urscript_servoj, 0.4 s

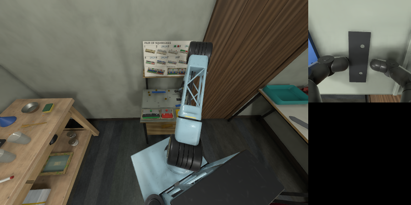R joints 39 56 -3 95 6 28 -20, 587 -461 9, 1 0 -100, 90 -44 1, 37, tips 0 -32 157, 30 125 157, 0 29 160, -30 124 157. Torso joints 610. Camera 8 171 935, 57 -27 -78, -43 -90 0
servoj([0.6802, 0.9856, -0.0550, 1.6584, 0.1071, 0.4930, -0.3530])
rq_move(193)
set_thumb([0.000, -0.032, 0.157])
set_index([0.030, 0.125, 0.157])
set_middle([0.000, 0.029, 0.160])
set_ring([-0.030, 0.124, 0.157])
set_torso([0.610])

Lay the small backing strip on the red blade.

servoj([0.6815, 0.9872, -0.0538, 1.6610, 0.1075, 0.4873, -0.3542])
rq_move(208)
set_thumb([0.000, -0.028, 0.157])
set_middle([0.000, 0.024, 0.160])
set_ring([-0.030, 0.125, 0.156])
